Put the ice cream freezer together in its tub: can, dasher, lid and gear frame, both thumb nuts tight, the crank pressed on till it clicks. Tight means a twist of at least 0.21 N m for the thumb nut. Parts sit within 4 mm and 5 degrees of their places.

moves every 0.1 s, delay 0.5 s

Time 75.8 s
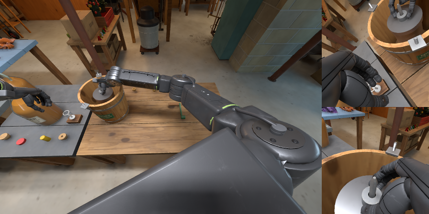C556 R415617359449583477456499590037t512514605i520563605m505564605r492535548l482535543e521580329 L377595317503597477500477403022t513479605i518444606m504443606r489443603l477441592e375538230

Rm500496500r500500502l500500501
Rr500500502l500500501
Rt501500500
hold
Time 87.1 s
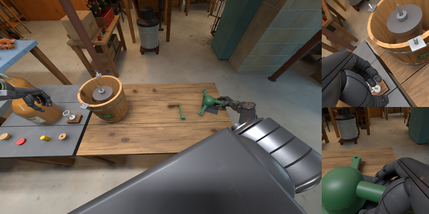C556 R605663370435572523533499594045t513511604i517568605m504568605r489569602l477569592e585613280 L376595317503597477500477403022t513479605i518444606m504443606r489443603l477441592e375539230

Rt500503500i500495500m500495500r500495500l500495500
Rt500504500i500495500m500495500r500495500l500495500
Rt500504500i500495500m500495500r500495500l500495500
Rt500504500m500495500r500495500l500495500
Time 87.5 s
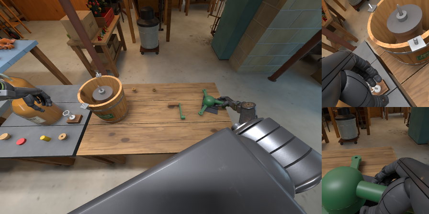C556 R605663370435572523533499594034t513516604i517562605m503562605r489562602l477563592e585613280 L376595317503597477500477403022t513479605i518444606m504443606r489443603l477441592e375539230

Rt500504500i501500500m500495500r500495500l500495500
Rt500504500i500500499m500495500r500495500l501495500
Rt500504500m500495500r500495500l501495500
Rt500504500m500495500r500495500l500499500
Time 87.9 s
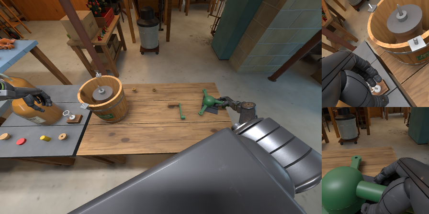C556 R605663370435572523533499594023t513520604i517556606m503556605r489556602l476557592e585613280 L376595317503597477500477403022t513479605i518444606m504443606r489443603l477441592e375539230

Rt499500500m500495500r500495500l500501500
Ri500501500m500495500r500495500
Rt501509498i500497500m500499499r500501500l500499500
Rt503525491i500488497m501495497r500501500
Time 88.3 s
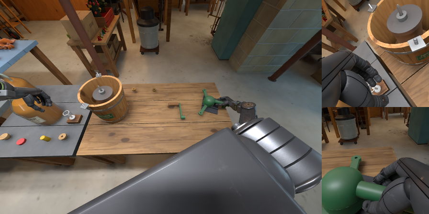C556 R605663370435572523533499594016t513525604i518556605m503550605r489550602l477550592e585613280 L376595317503597477500477403022t513479605i518444606m504443606r489443603l477441592e375539230

Rt504530487i500485495m501493496
Rt504531484i500484494m501492495l501497499
Rt504533482i499482493m500492495
Rt505535479i499480492m500491495
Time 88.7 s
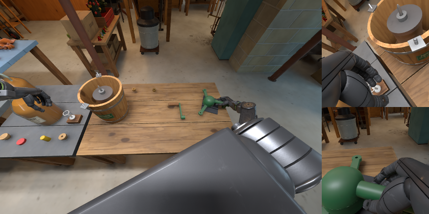C556 R605663370435572523533499594013t512525605i517557605m503544606r489544602l477551592e585613280 L376595317503597477500477403022t513479605i518444606m504443606r489443603l477441592e375539230

hold
Ri499479491m501493496
hold
hold
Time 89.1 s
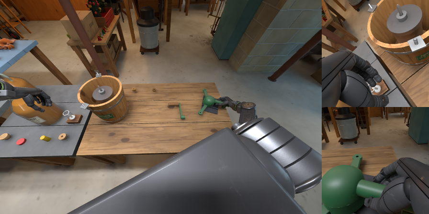C556 R604663370435572523533500594007t513530604i518555605m504543604r489546602l477548591e585614280 L376595317503597477500477403022t513479605i518444606m504443606r489443603l477441592e375538230

R501489499t505531481i504478491l500499500
R500480499t503529483i504477491
R500471498
R499467498
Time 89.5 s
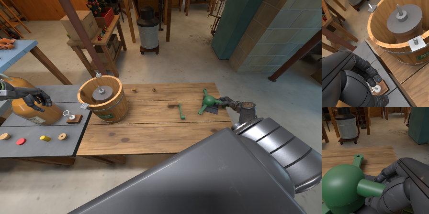C556 R604663370435573523533500594004t513532603i513555605m503542604r489546602l477548591e585614280 L376595317503597477500477403022t513479605i518444606m504443606r489443603l477441592e375538230

R501463497m500495498l500499500
R501463498
R501466498
R500471499
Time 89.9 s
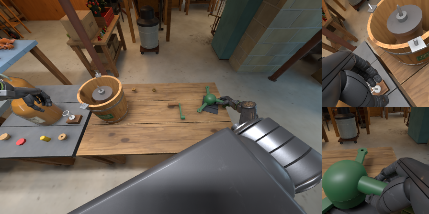C556 R604660370435573523533500594002t514534602i515556605m504541603r489546602l478547591e585614277 L376595317502597477500477403022t513479605i518444606m504443606r489443603l477441592e374538230

R500479498
Rt502528483i502476490m501496498l500498500
hold
hold
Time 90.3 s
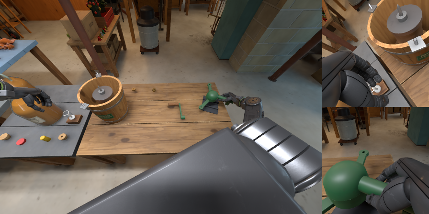C556 R605649370436573523533500594001t514534602i515556605m503541603r489546602l477547591e587613274 L376595317502597477500477403022t513479605i518444606m504443606r489443603l477441592e374538230

Ri497477491m501499500l499497499
hold
hold
R490493502500500502500t504527484i504476489m500495497l499501500
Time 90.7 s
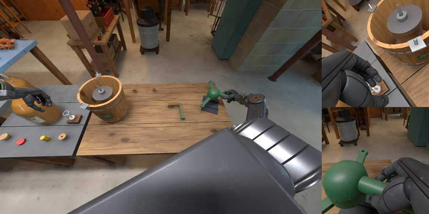C556 R605645370435573523533500594001t514534602i519556605m503540603r489546602l478548592e588612273 L376595317502597477500477403022t513479605i518444606m504443606r489443603l477441592e374538230

R480490506500498504500
R466486511499497505500
R457483515499496507500t503527485i501478491m501498499l500498500
R450481518498495508500
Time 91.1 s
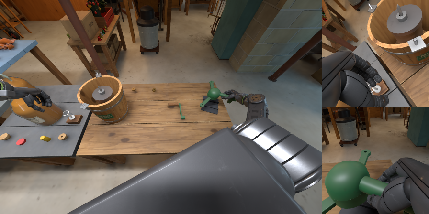C556 R605645370435573523533500594001t512535602i513555605m504542604r489546602l477545591e588612273 L376595317502597477500477403022t513479605i518444606m504443606r489443603l477441592e374538230

R447480519498495508500
R447480519498494508500
R447480519498494508500
R446479518498494509500
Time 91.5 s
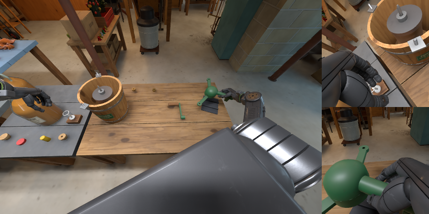C556 R596643373432571520531503595000t512535602i516554604m503540603r489546602l477547591e587613275 L376595317502597477500477403022t513479605i518444606m504443606r489443603l477441592e374538230

R446478518498495508500
R446477516498495508500
R446476515498495507500
R446474513498494507500
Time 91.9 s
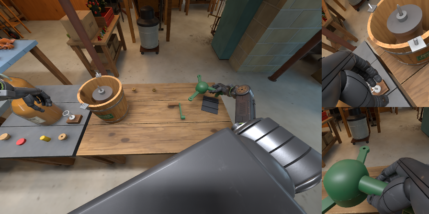C556 R579638380426566513525509597000t512535602i516555605m504541604r489546602l477546592e584614280 L376595317502597477500477403022t513479605i518444606m504443606r489443603l477441592e375538230

R446473511498494506500t502525486i501477490
R446472509498494506500
R446471508498494505500e493493521
R446471507498494505500i498479491e494492522
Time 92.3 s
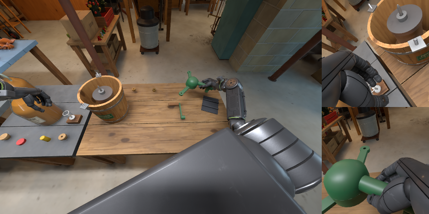C556 R562632385421561506518514597000t513535602i516555605m504541604r489546602l477546592e580614287 L376595317502597477500477403022t513479605i518444606m504443606r489443603l477441592e375538229

R447471507498494505500m499499500e491492523
R447470506498494505500e486493524
R446470505499494505500e489489524
R446469503499495504500t501524487m501495496e489488524
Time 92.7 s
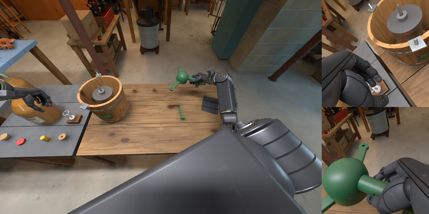C556 R544624389418557499511518598000t514535602i520555605m504541603r489546602l479547592e575613293 L376595317502597477500477403022t513479605i518444606m504443606r489443603l477441592e375538229

R447469501499495503500
R447469499499495503500i497478490l498497499
R447468497499494503500e485488524
R447469496499494502500e484486524
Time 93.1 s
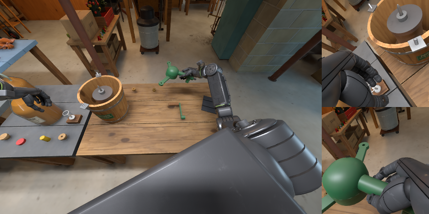C556 R527616392416554491504522598000t514536602i520555605m503540604r489546602l479547592e573610301 L376595317502597477500477403022t513479605i518444606m504443606r489443603l477441592e375538229

R447468494499494502500i501477490e482486523
R447468493499495502500t501521489m500495497e483483523
R447468491500495502500e480484523
R447469489500495501500i498481492e478484521
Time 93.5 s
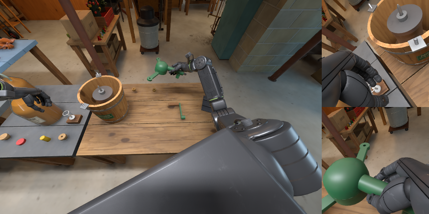C556 R509607392416552485498524597000t513536602i515554604m504540602r489546602l478545591e568607308 L376595317502597477500477403022t513479605i518444606m504443606r489443603l477441592e375538229

R448470487500495500500e479482522
R448471485501495499500t499521489i497480491l497497499e476482520
R448472483501495499500e478480520
R448473481502495499500i500478490l498498500e476480519
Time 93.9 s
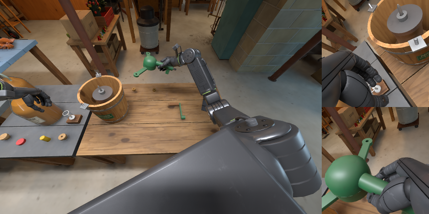C556 R492598390417551479492526596000t515537601i520553604m505539601r489546602l480546591e564602315 L376595317503597477500477403022t513479605i518444606m504443606r489443603l477441592e375538229

R448473479502495499500t499519490i502477490l499500500e474480517
R448475476502496498500e475478516
R449478474503496497500i500479491e472480514
R449481471504497496500i499481492l499498500e473479513
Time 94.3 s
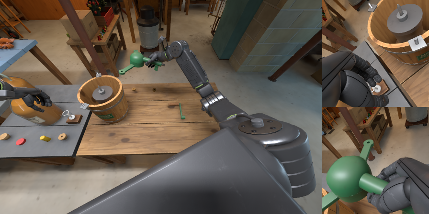C556 R475591386419553474487527595000t514538601i514553603m505539601r489546602l478544590e557596322 L377595316503597477500477403022t513479605i518444606m504443606r489443603l477441592e375538229

R450485469505497495500i500479490e472480511
R450488466506498495500e470483508
R452494464507499494500i498480491l499499500e471482507
R455502461510500493500i497486495m499498499e471487503
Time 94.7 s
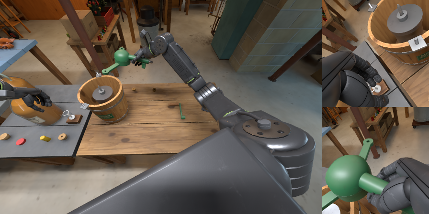C556 R458584379423557471483527595000t514537601i516553604m505539601r489546602l479545590e549589327 L377595316503597477500477403022t513479605i518444606m504443606r489443603l477441592e375538229

R459511462511502492500t499520490i496489496e473489501
R468521467511502493500e480493500
R477526475509502495500t500520490i497483493m500497499r500499500l499500500e485501497
R488526484e492506496
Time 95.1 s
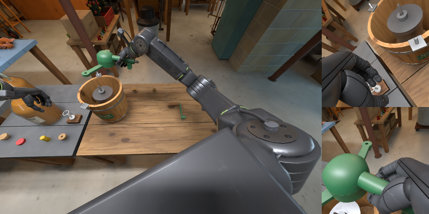C556 R442581370428564472483523596000t514537601i522549602m505538601r489546602l479544591e540583331 L377595316503597477500477403022t513479605i518444606m504443606r489443603l477441592e375538229

R496523492503501499500i500480491e497510495
R500514496i503477489m501495498r500499500e500507497
Rt500520489e500504498
R502500498i500480491r500499500
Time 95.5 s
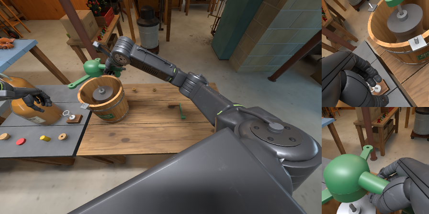C556 R430588359435573481486514598000t513539601i516551603m504538601r489545602l477543591e533581331 L377595317503597477500477403022t513479605i518444606m504443606r489443603l477441592e376538229

R502497499501500502500
R503497499
Ri501479490m500495497
hold
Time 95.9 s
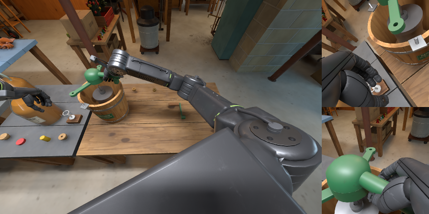C556 R428595358436575483487512598000t513538601i518549603m504537602r489544602l477544591e532583330 L377595316503597477500477403022t513479605i518444606m504443606r489443603l477441592e376538229

hold
Ri500481491m500498498
hold
hold
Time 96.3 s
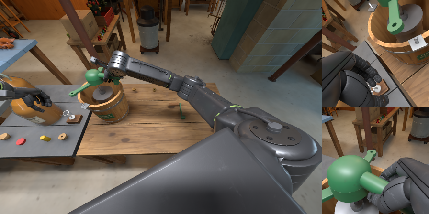C556 R428595358436575483487512598000t513538601i516550603m504536602r489544602l477544591e532583330 L377595316503597477500477403022t513479605i518444606m504443606r489443603l477441592e376538229

Ri501479490m501498499
hold
R504495499
Ri500480491m500497498
